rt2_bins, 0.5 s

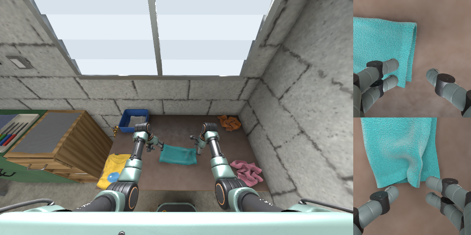R 486 -143 79, -9 18 -98, 98 -15 -11, 33, tips 0 -25 145, 12 25 146, -12 25 147. L 489 136 93, -4 -21 -98, 7 97 -21, 34, tips 0 26 145, 12 -24 147, -12 -25 147. Base. Head 0 50. Camera 132 1 858, 64 0 -77, 0 -100 0

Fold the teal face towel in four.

0 128 132 97 128 131 126 186 128 128 128 128 128 128 128 128 128 128 128 128 128 128 128 186 128 128 128 128 128 128 128 128 128 128 128 128 128 128
